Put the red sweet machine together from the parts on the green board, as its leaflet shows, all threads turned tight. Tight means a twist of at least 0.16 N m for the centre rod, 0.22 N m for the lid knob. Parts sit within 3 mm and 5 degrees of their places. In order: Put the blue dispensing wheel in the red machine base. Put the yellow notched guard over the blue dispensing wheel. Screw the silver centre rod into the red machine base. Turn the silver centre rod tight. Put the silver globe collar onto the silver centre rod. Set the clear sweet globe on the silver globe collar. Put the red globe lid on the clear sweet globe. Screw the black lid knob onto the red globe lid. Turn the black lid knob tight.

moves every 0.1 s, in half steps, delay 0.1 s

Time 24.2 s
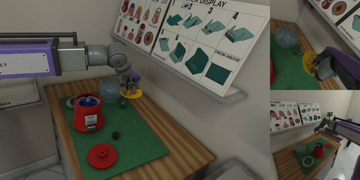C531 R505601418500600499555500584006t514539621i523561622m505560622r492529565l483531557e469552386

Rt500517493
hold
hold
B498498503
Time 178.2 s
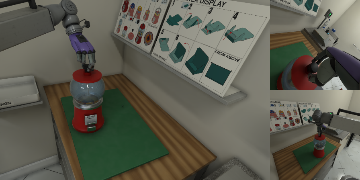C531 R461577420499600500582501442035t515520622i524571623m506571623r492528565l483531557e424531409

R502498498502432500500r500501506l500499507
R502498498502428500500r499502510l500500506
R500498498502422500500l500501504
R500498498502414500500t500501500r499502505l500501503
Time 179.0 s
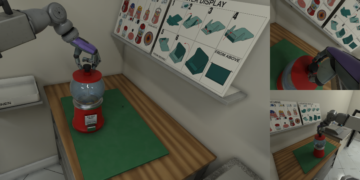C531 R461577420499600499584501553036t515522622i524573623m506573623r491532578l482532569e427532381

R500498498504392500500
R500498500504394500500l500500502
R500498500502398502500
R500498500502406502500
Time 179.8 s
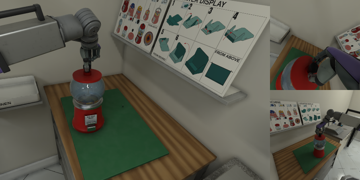C531 R461577420502600500473500596036t515522622i524573623m506573623r491532579l482532570e454532378

R500498498
hold
hold
Rt500504500i500494500m501496500
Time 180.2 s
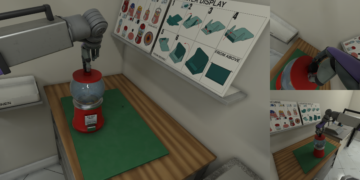C531 R461577420501600500464500593036t515522622i524573623m506573623r491532579l482532570e456532379

Rt500506500i500492500m501495500
Ri500492500m500495500
Rt500500499i500492499m500495500
Ri499497499m500495500
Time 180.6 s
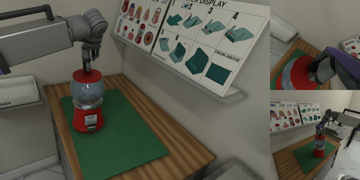C531 R461577420501600500464500593029t515523623i524567623m506568623r491532579l482532570e456532379

Rt500503499i499496499m500499499
Rt501512498i499494499m500498499r500499498l500500499
Rt502519496i499490499m499495498r500499496l501499497
Rt502522494i498488498m499492497l502499496
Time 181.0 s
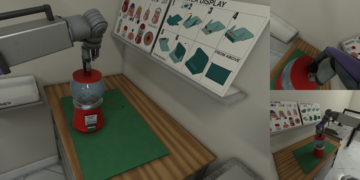C531 R461577420501600500464500593027t515524622i524566623m506567623r491531578l482532569e456532379

Ri498487497m500491497r500499496l502499496
R500498498500510500500i498487497r500499496l502499496
R500498498500530500500m500492497r500499496l501499496
R500498498500552500500t502518495i498489498m499493498r500499496l501499496
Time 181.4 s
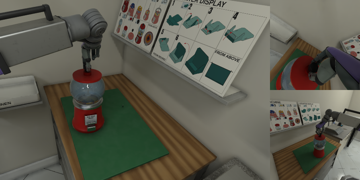C531 R461577420500600500472500596026t514525622i525566623m507566623r492530573l484530564e454532378

R500498498500568500500t503515496i498490498m499495498r500499496l501500497
R502498498500582500500t503516495m500494498r500499496l500500497
R502498498500594500500t504518495i498489498m500493498r500499496
R502498496500604498500t504520493i498488497m500492497r500499496l500500498
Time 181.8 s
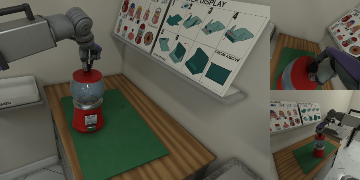C531 R461577420499600499527501596026t514524622i524565623m506566623r492529569l484530559e441532375

R500498496500608498500t504521493r500499496l500501498
R500498496500610498500r500500496
R500498496500610498500i498487497
R500498496500608498500
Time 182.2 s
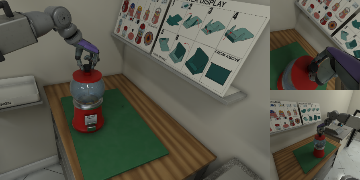C531 R461577420499600500586501551026t514525622i525566623m506566623r492528566l483531557e425532382

R500498496498606498500t504520494r500500497
R500498498498598498500
R500498498498588500500
R500498496498580500500
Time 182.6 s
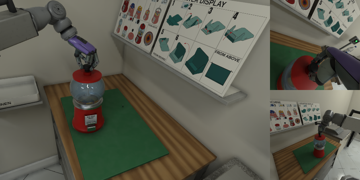C531 R461577420500600501599501484026t514525622i525566623m506566623r492528564l483531557e421532398

R500498496498574500500
R500498498498570500500
R500498498498568502500
R500498498498564502500
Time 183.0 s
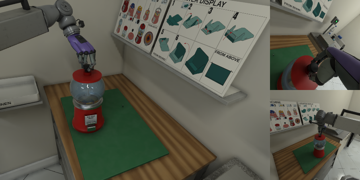C531 R461577419500600501579500439026t514525622i525566623m506566623r492528564l483531557e425531411

R500498496498556502500
R500498496498542502500
hold
R500498498t504515496i497489498m500495498l501500500
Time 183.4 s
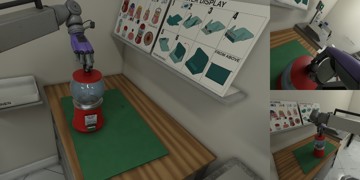C531 R461577419500600501558500419026t514525622i525566623m506566623r492528564l483531557e430531418

hold
R500498498500500500500
Rt503512497i499492498m500496498
R500498498500498500500t501504499i500498500m500499500r500500499
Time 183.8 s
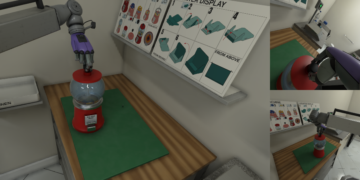C531 R461577419500600500558500418026t515524622i524566623m506566622r492528564l483531556e430531418

R500498498500494500500t500500499i500501500m500501500r500500501l500500501
R500498498500492500500t500499500i500501500r500500501l500500501
R500498498500490500500i500501500m500501500r499500500l500500501
R500498498500478500500t500499500i500501500m500501500r500500499l500500499
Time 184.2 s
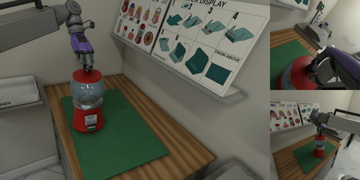C531 R461577419500600500562500422030t515522622i524568624m506568623r492528565l483531557e429531417

R500498498500462500500t500498500i500503500m500503500
R500498496502446500500t500496500i499507499m500506500r500500503l500500504
R502498496502438500500t500498500i499507499m500504500l500500505
R502498496500434500500t500501500i500503499r499502508l500501510
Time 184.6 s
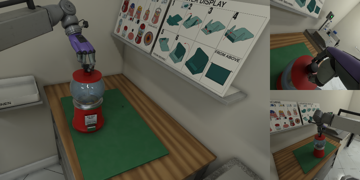C531 R461577419499600500585501447038t515520622i524574623m506573623r492528567l483531559e424531409

R500498498500432500500r499501506l500500505
R500498498502428498500i500498500l500500506
R500498498502424500500r500501503l500500505
R500498498502412500500r500501503
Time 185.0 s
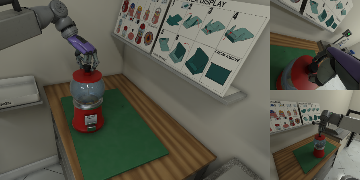C531 R461577420499600499600501494036t515522622i524573623m506573623r491530574l482531566e421532396

R502498500502402500500r500501503
R500498498502398500500r500501502l500501502
R500498498502394500500
R500498498502392500500l500501502
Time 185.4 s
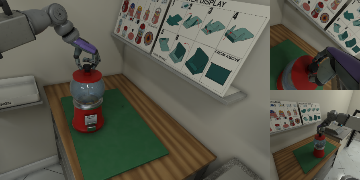C531 R461577420500600498579501561036t515522622i524573623m506573623r491531578l482531569e427532381

R502498500504392500500
R502498500504394502500
R500498498502400502500l500501501
R498498498502408502500
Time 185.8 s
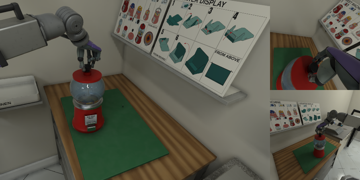C531 R461577420501600499518501598036t515522622i524573623m506573623r492531578l482532570e442532375

R498498500502416502500
R500498498500432502500
R500496498500446502500
R500498498500468502500
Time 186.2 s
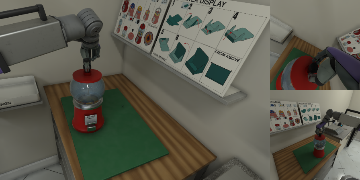C531 R461577420501600500469500595036t515522622i524573623m506573623r492531578l482532570e454532378

hold
hold
hold
Rt500504500i500498500m500497500
Rt500506500i500496500m500495500
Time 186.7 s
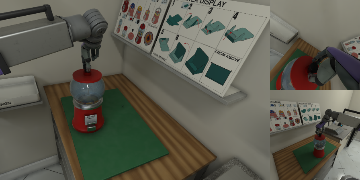C531 R461577420501600500464500593035t515522622i524572623m506572623r492531578l482532570e456532379

hold
Rt500500499i500496500m500495500
Ri500496500m500495500
Ri500496500m501500500
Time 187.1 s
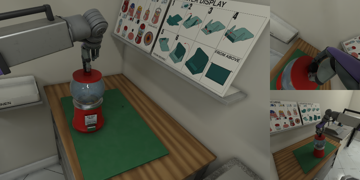C531 R461577420500600500464500593030t515523622i524568623m506567623r492531578l482532570e456532379

Rt500501500i500496500m500501500
Rt500505499i500499500m500497499
Rt501512497i499496499m499493498r500499497l501499498
Rr500499496l502499496
R500498498500512500500t501513497i499495499m500494498r500499496
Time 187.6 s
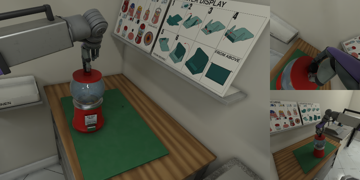C531 R461577420500600500464500593028t515523622i524566623m506566623r492531577l482532569e456532379

R500498498500530500500i499494499m500493498r500499496l502499496
R500498498500552500500t501514497r500499496l501499496
R500498498500568500500r500499496l501499496
R502498498500582500500t502515496i499493498m500492497r500499496l501499496
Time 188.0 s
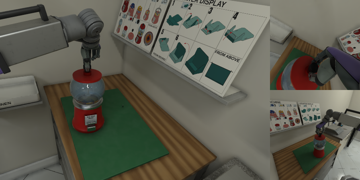C531 R461577420500600500489500599027t514524622i523566623m506566623r492530573l483530564e448532376

R502498498500594500500t503517495i499492498m500491497r500499496l501500497
R500498496500604498500t503519495i499491498m499490497r500499496l501500497
R500498496500608498500r500499496
R500498496500610498500m499490496r500499496l500501498
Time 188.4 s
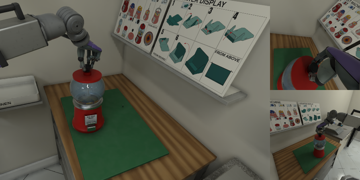C531 R461577420499600500553501585026t514525622i524566623m506566623r492528568l484530559e432532377

R500498496500610498500t503517495m500489496r500500496
R500498496500608498500
R500498496498606498500
R500498496498600498500
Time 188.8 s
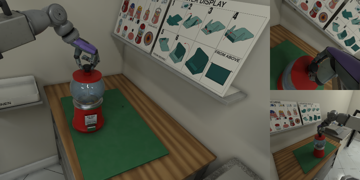C531 R461577420499600501597501525026t515525622i524566623m506566623r492528565l483531557e422532390

R500498498498588500500
R500498498498580500500
R500498496498574500500
R498498496498570500500
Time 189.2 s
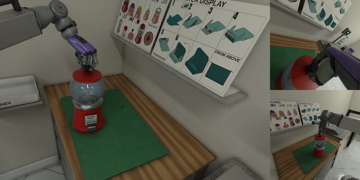C531 R461577420500600501594500465026t515525622i524566623m506566623r492528565l483531557e422532405

R498498496498568502500
R500498498498564502500
R500498498498556502500t501518494r500501498
R500498498500540500500
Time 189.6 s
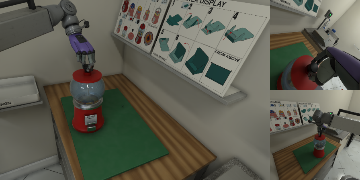C531 R461577419500600501568500427026t516525622i524566623m507566623r492528565l483531557e428531416

R500498496500520500500
hold
hold
R500498498500496502500t501514496i499493498m499492497l501500500
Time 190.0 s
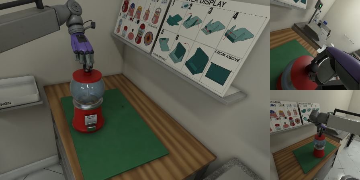C531 R461577419500600501558500418026t515525622i524566623m507566623r492529565l483531557e430531418

R500498498500494502500t500505499i500498499m500497499r500500499l501500500
R500498498500494500500t500499500i500501500m500501500r500500501l500500501
R500498498500490500500r499500500l500500501
R500498498500476500500t500499500i500501500m500501500r499500500
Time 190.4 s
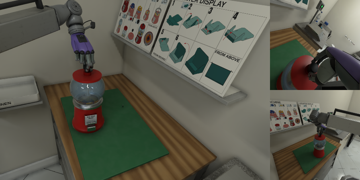C531 R461577419500600500561500421029t515523622i524568623m506567623r493529565l483531557e429531417

R500498498500460500500m500501500r500500499
R500498498500446498500t500497500i500503500m500503500
R500498498502438498500t500496500i500504500m500504500
R500498498502434500500t500497500r500500501
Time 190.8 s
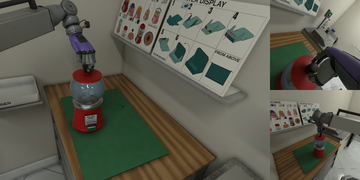C531 R461577420500600500582500442033t515521622i524570623m506570623r492529565l483531557e424532409

R502498498502432500500t500501500m500503500r500500504l499501504
R502498498500428500500r499499506l500500505
R500498498502424500500r499502508l500501510
R500498498502414500500r499502508l500501509
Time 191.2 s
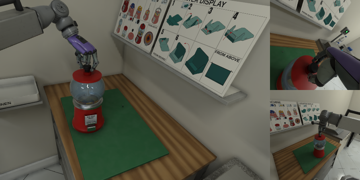C531 R461577420499600499599501488037t515521622i524572623m506573623r492528570l483531561e421532396

R500498498502404500500
R500498498502396500500l500500504
R500498498502394500500r500501501l500501502
R500498498504392500500l500501502
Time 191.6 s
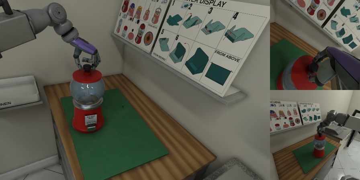C531 R461577420499600498585501553036t515521622i524573623m506573623r491531578l482532569e427532381

R500498498504392500500
R500498498502394500500l500500501
R500498500502398502500
R500498500502408502500
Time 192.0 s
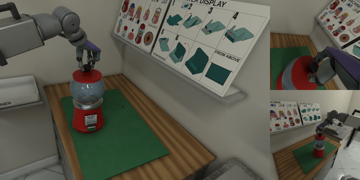C531 R461577420501600499526501597036t515522622i524573623m506573623r491532578l482532570e442532375

R500496498502418502500
R500496498500432502500
R500498498500446502500
R500498498500468502500
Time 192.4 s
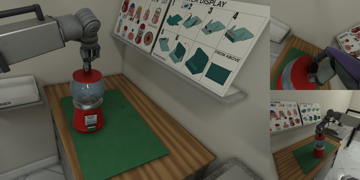C531 R461577420502600500473501596036t515521622i524573623m506573623r491532578l482532570e454532378

R500498498
hold
hold
Rt500504500i499497500m500495499
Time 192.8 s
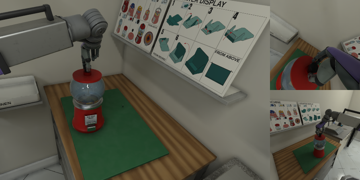C531 R461577420501600500464500593036t515521622i524573623m506573623r491532578l482532570e456532379

Rt500505500i499496500m500494499
Rt500505500i500496500m500494500
Rt500500499i500496500m500495500
Ri500496500m500501500
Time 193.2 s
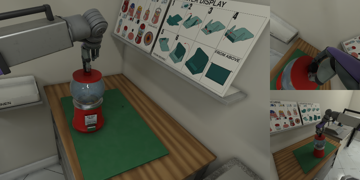C531 R461577420501600500464500593029t515523622i524568623m506568623r491532578l482532570e456532379

Ri500495500m500501500
Rt500505499i500499500m500497499
Rt501512498i499497499m500493498r500499496l501500498
Rt501513498l501499496
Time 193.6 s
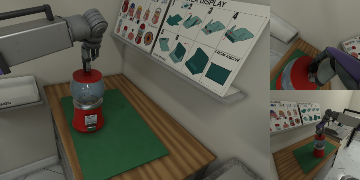C531 R461577420501600500464500593028t515523622i524567623m506567623r491531578l482532570e456532379

Rt501513497i499495499m500494498r500499496l502499496
R500498498500510500500t501513497i499494499m499493498r500499496l502499496
R500498498500530500500r500499496l501499496
R500498498500552500500t501514497r500499496l501499496
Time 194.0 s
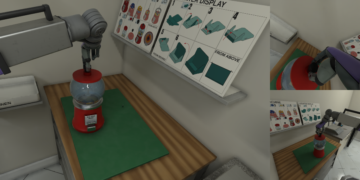C531 R461577420500600500472500596027t515524622i523567623m506566623r492530573l484531564e454532378

R500498498500568500500t501514496r500499496l501499496
R500500498500582500500t502515495i500493498m500492497r500499496l501500497
R502500498500594500500t502517495i499492498m500491497r500499496
R502498498500604498500t502518495r500499496l500500498
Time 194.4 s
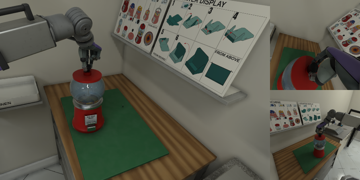C531 R461577420499600499527501596026t515525622i524566623m506566623r492529569l484530560e440532375

R500498498500608498500r500499496l500500498
R500500496500610498500r500500496
R500500496500610498500m500490496l500501499
R500500496500610498500
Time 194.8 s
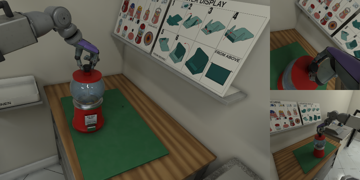C531 R461577420499600500586501551026t515525622i523567623m506567623r492528566l483530557e425532382

R502500496500606498500i499491498r500500497
R502498496498596498500
R500498496498588500500
R500498498498580500500
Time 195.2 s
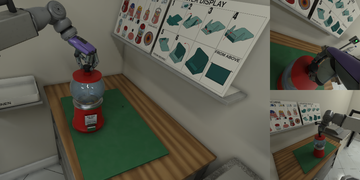C531 R461577420500600501599501484026t515525622i524567623m507567623r492528564l483531556e421532398

R500498496498574500500
R500498496498570500500
R500498496498568502500
R500498496498564502500
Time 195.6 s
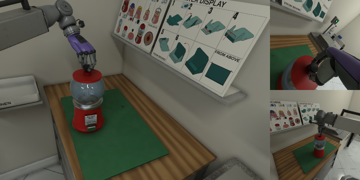C531 R461577420500600501579501438026t515525622i524567623m507567623r492528564l483531556e425531411

R500498496498556500500
R500498496498540500500
hold
hold
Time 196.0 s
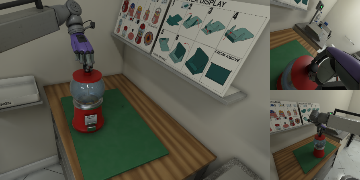C531 R461577419500600500558500419026t515525622i524567623m507567623r492528564l483531556e430531418

hold
R500498498500498500500t501509498i499496500m500495499r500500499
R500498498500496500500t499500500i499500500m500501500r500499500l501500500
R500498496500494500500t500499500i500501500r499500500l500500499
R500500496500490500500r500500499l499500500
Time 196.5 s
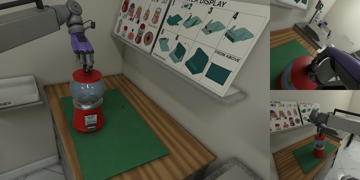C531 R461577419500600500560500420029t515524622i523568623m507568623r492528565l483531556e429531417

R500498498500476500500t500499500i500501500m500501500r500501500l500500501
R502498498500460500500i500501500l500500501
R502498498502446500500t500497500i500503500m500504500
R500498498502438500500m500503500
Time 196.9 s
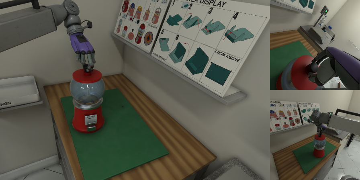C531 R461577419500600500575500433032t515522622i524569623m507569623r492529565l483531556e426532412

R500498498500434500500
R500498498500432500500t500501500i500501500m500502500r500501506l500500505
R502498498502428498500i500501500r499501507l500501509
R500498498502422498500i500501500r499501504l500500506
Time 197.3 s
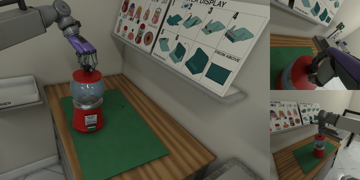C531 R461577420499600499597501475036t515521622i524572623m507572623r492529568l483531559e422532400

R500498498502412500500i500501500r499501503l500500506
R500498500502404500500r500501503l500500505
R500498498502398500500r500501503
R500498498502394500500r500501503l500501504
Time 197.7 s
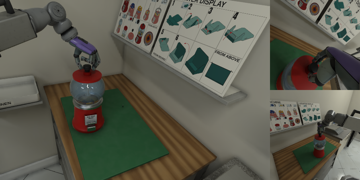C531 R461577420500600499593501536036t515522622i524573623m507573623r491531574l482531566e424532385

R500498498502392500500r500501503
R500498500502392502500
R500498500502396502500r500500501l500501502
R500498500504398502500l500501502
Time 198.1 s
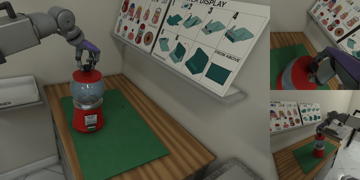C531 R461577420501600498543501590036t515522622i524573623m507573623r492532578l482532569e438532376

R500498498504406502500
R500496498502418502500
R500496498500432502500
R500498500500448502500
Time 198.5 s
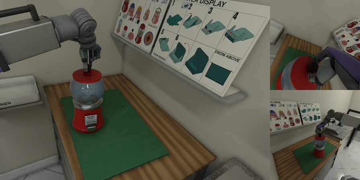C531 R461577420501600500482500598036t515522622i524573623m507573623r491532578l482532570e452532377

R500498498500468502500
hold
hold
hold
